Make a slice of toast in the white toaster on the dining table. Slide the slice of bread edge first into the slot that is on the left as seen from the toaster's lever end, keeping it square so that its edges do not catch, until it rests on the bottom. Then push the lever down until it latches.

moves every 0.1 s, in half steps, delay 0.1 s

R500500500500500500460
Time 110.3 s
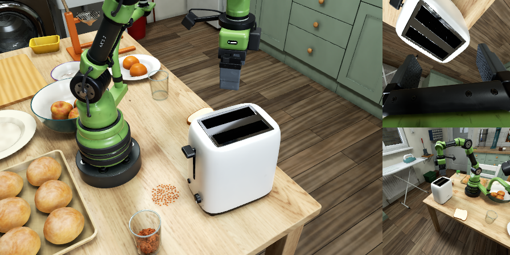C540 R521592402500600500522500598094

R504508516500516500460
R513522538500538500460
R519534561498560501467
R520542575498574501500
R518546581498578501500
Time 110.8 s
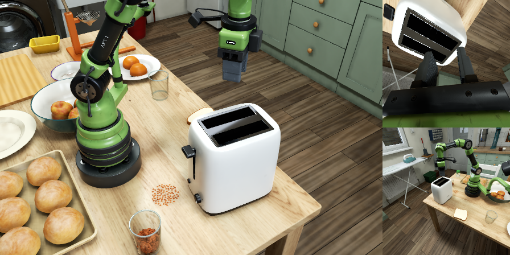C540 R523595408500600500541501591036

R515548585498580499500
R511550585498580499500
R506554586498580499500
R502560587499580498500
R500564587499580498500
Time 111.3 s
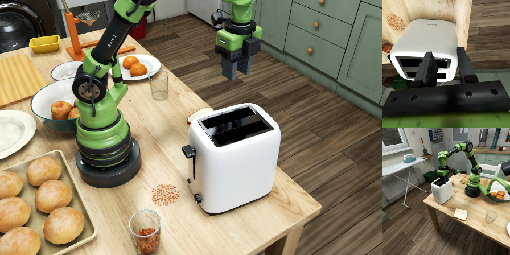C540 R525605424499600498582502558036

R496570586499578498500
R490576584499578498500
R485584583499576498500
R479592581501576496500
R471600579501576496500
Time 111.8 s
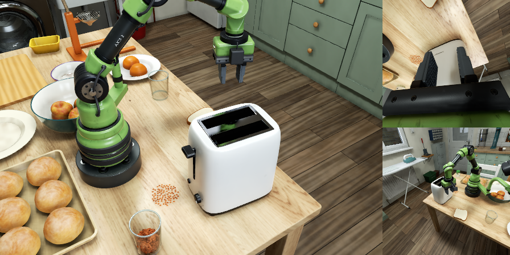C540 R524620441499600497600502509036

R464610575503576497500
R455616571503576497500
R448622565503578497500
R439622558505578497500
R431618550504580499500
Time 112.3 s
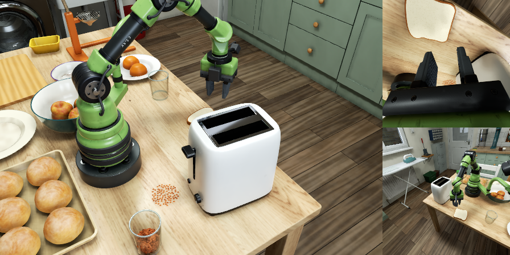C540 R516642455500600498591499459036

R440594538504564499500
R461558523502542499500
R481526509
hold
hold
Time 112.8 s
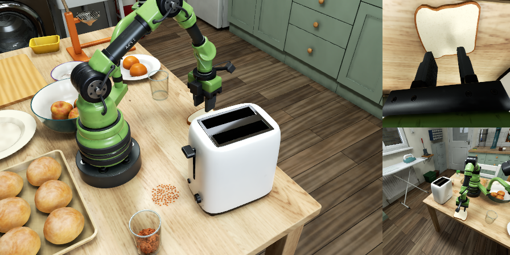C540 R508656461501600500573499431036

hold
R500506500
R499538502
R499572502500502500500
R499582502
R498568501
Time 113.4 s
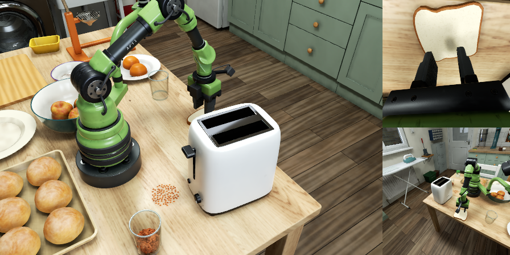C540 R507660461500600500572500431036

R499542502
R499524502
R501510504500496500500
R502504509500490500500
R506502518500478500500
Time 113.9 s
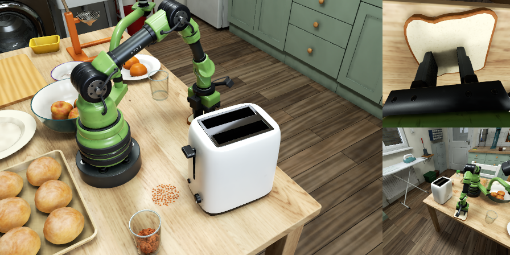C540 R507670461500600500572500431036

R509502529500468500500
R512502540500454500500
R514502549500444500500
R513502551502442501500
R513502547502448501500
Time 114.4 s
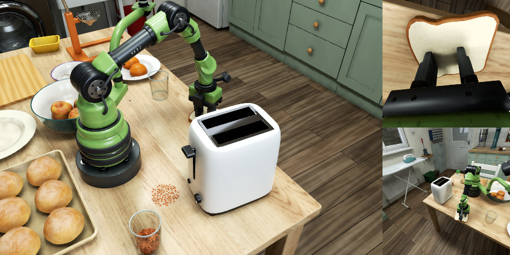C540 R509670467500600500585500448036

R509502536502460501500
R506498524500472500500
R505484514
R505468505503494503540
R515458498516502510540
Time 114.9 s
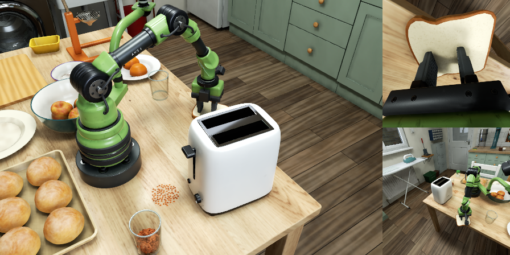C540 R510669473500600500596500472036

R524458488528506518530
R536466482540512527500
R542472480550514532500
R547478479555516535500
R549478480557516536500
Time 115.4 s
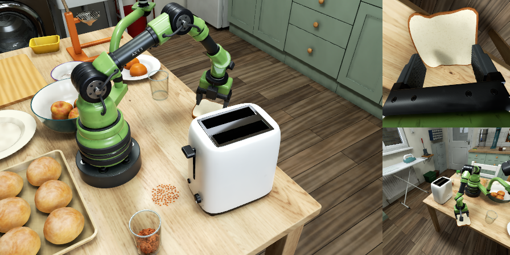C540 R515662471488598518594517469078

R546482483555516533500
R540490488553514533500
R524508502547512527500
R509524515540510523500
R500526516527508515500
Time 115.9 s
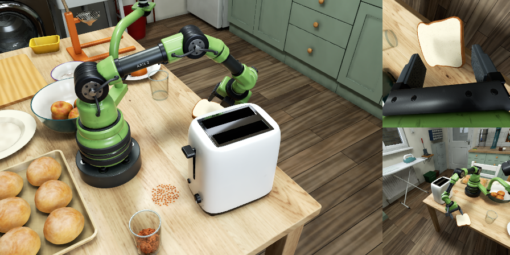C540 R523660468471580553583549472078

hold
hold
hold
hold
R490522524500502500500
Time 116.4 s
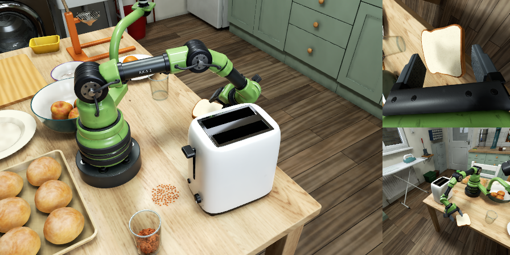C540 R523663471467571563578557476078

R482542545500504500500
R475554556
R477546550
R479516534
R482488520
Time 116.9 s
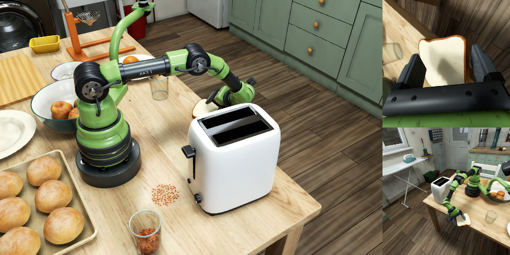C540 R520669477468571563578558474078

R487466509
R488460505
R488462505
R486466505500500500468
R486474505
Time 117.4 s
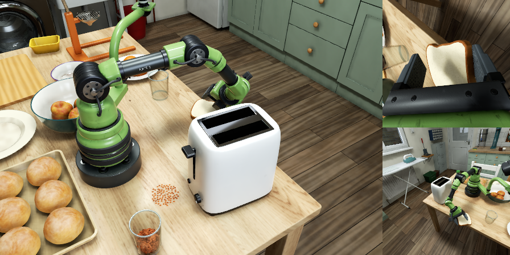C540 R517665480469571563578557474078

R487480503
hold
hold
R498498501
R499500502500500500471
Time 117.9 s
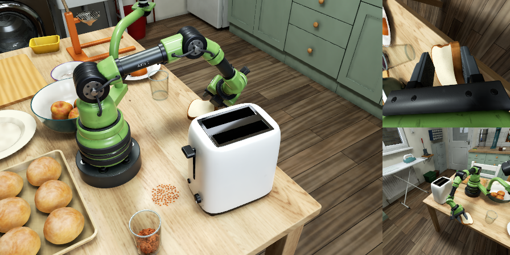C540 R515661481469571563578557474046

hold
R500500500
hold
R500500500500500500492
hold
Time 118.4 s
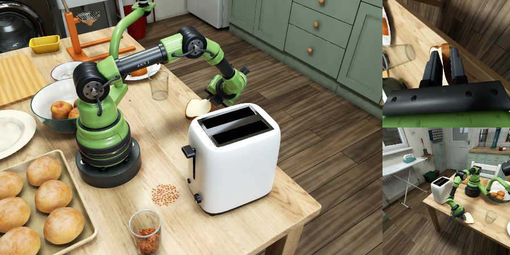C540 R515661481469571563578557474017

hold
hold
R493470502495500486500
R489442503489500470500
R485414500486502459500
R488400491484506459500
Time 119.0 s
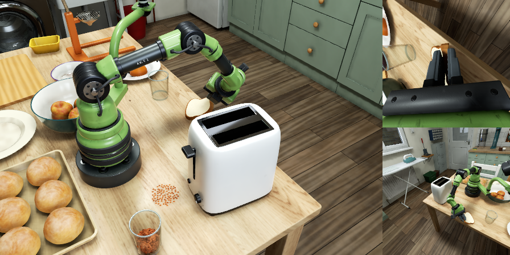C540 R515658481473574562581552473009

R495386465484514465500
R503376441486522474500
R508370422486528482500
R513368410489532487500
R516368407488534489500
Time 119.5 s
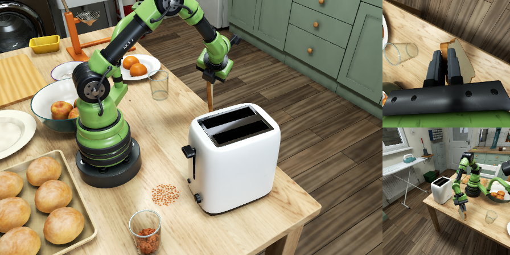C540 R514636474497583555587529460009

R517368403490536489500
R519370404490536491500
R519368404490536491500
R521370402488534491500
R523372396488534489500
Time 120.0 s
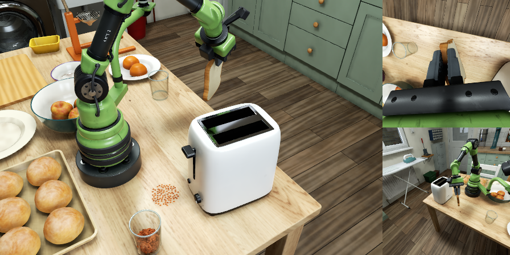C540 R517610456515586549577520440009

R523384388488536489500
R524398378488538489500
R522424369488538489500
R520450362488538491500
R519472358488536491500
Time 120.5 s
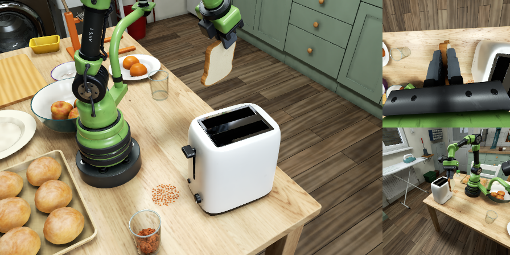C540 R522588435532587537562510422009

R519488358488534491500
R517498370490528491500
R515508388493522494500
R512512414
R510514439
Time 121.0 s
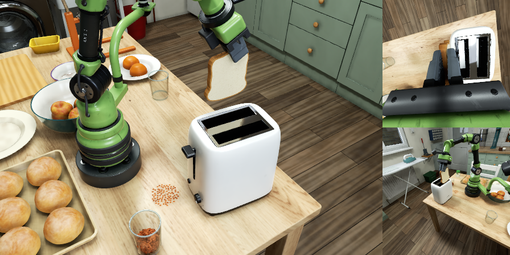C540 R525585410544586524545501411009

R505510464
hold
hold
hold
hold
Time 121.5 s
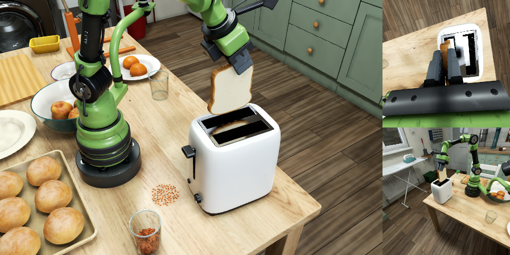C540 R526587402545586522543500410009

hold
hold
R501514498501504498500
R499526498501506496500
R499540498
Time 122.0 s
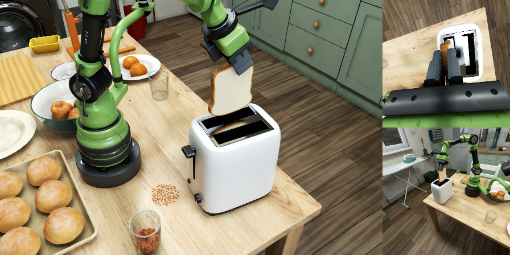C540 R526587402546586521542500409009

R499548498
R499560498
R498568499
R498574499
R500576500
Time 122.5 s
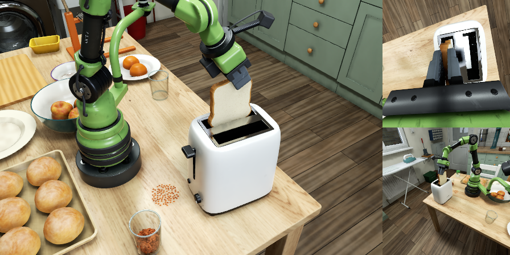C540 R526597401547586521540500408009

R500574500
R498566499
R498552499
R498538499
R500522500
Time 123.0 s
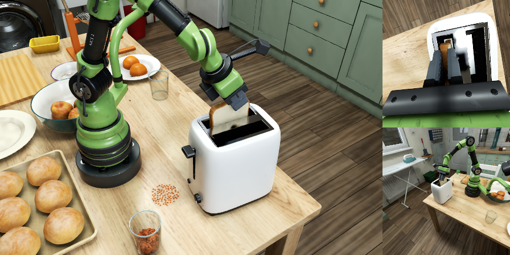C540 R526611401547586521540500408009

R500512500
hold
hold
hold
R500500500500500500527
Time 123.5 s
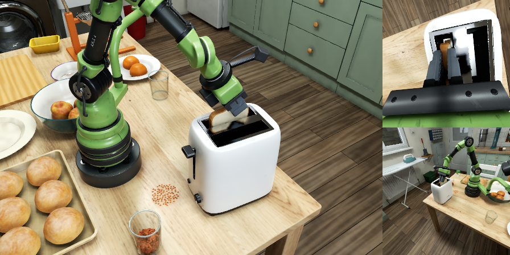C540 R526614401547586521540500408009

hold
hold
hold
hold
hold
R498464499502500501500
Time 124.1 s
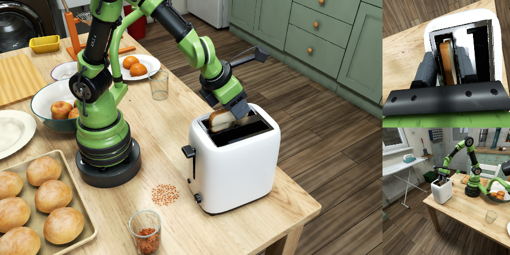C540 R526614401547586521540500408036

R493436496505504503464
R469436477522516512500
R441462458540530523500
R420494444553540533500
R409510437561546537500
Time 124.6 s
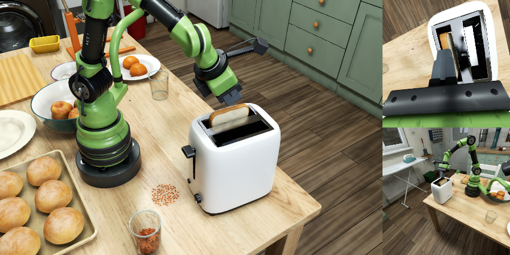C540 R521605398544586527531514406000

R407522436565548538500
R408528434567548538500
R414534440563546535500
R423544447559542534500
R435560456554540531500
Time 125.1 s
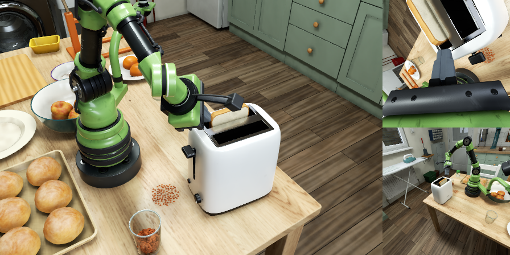C540 R503610385535579550494556417000

R446578463547534527500
R463584476532524519500
R479582486518514511500
R491586496
R496592499
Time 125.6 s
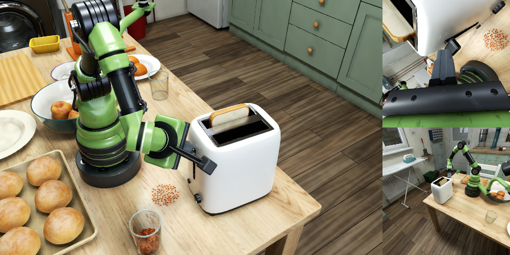C540 R495624379535569563471572437000

R498600499
R500602500
R500586500
R500566500
R500540500
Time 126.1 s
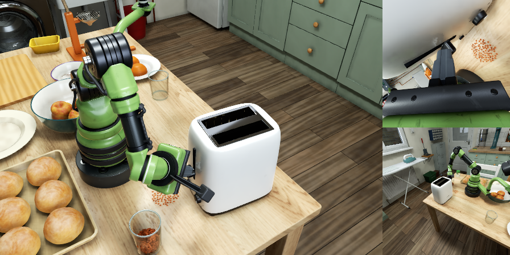C540 R495642379535569563471572437000

hold
hold
hold
hold
R490470497
R483440494
